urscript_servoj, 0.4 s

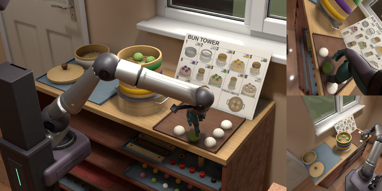R joints 70 44 8 65 31 81 -118, 380 -446 65, 6 -6 -100, 71 71 0, 60, tips 15 9 125, 24 84 125, 7 84 125, -10 40 66, -22 39 59. Torso joints 500. Base. Camera -808 -1115 1045, 68 52 -52, 59 -81 -5
servoj([1.2251, 0.7693, 0.1458, 1.1374, 0.5387, 1.4156, -2.0598])
rq_move(95)
set_thumb([0.015, 0.009, 0.125])
set_index([0.024, 0.084, 0.125])
set_middle([0.007, 0.084, 0.125])
set_ring([-0.010, 0.040, 0.066])
set_little([-0.022, 0.039, 0.059])
set_torso([0.500])
set_base([0.000, 0.000, 0.0000])

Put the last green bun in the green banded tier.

servoj([1.2253, 0.7982, 0.1476, 1.1687, 0.5389, 1.3641, -2.0907])
rq_move(123)
set_thumb([0.015, 0.014, 0.125])
set_index([0.024, 0.079, 0.125])
set_middle([0.007, 0.079, 0.125])
set_little([-0.021, 0.040, 0.059])
